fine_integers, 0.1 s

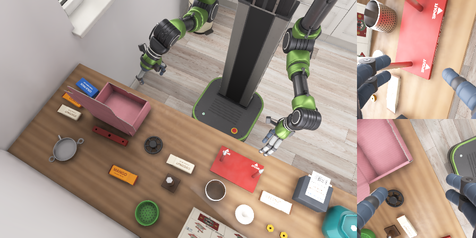R 460 -257 1098, 5 -15 -99, -94 31 -10, 77, tips 0 -47 146, 12 47 147, -12 47 147. L 426 299 952, 60 -19 -78, -80 -16 -58, 68, tips 0 43 145, 12 -42 147, -12 -42 147. Base. Camera 845 188 1965, -30 -25 -92, -55 84 -5
45963,-25721,109802,17970,-25088,2381,7694,0,-4744,14580,1151,4659,14686,-1152,4661,14686,42564,29943,95177,-20201,18349,-8767,6773,0,4327,14537,1151,-4156,14664,-1151,-4156,14664,0,0,0

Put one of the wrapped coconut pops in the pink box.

45996,-25605,109806,17967,-25080,2391,7751,0,-4771,14579,1151,4694,14685,-1151,4694,14685,42587,30037,95124,-20209,18348,-8775,6787,0,4365,14527,1151,-4144,14642,-1151,-4144,14642,2859,5245,222
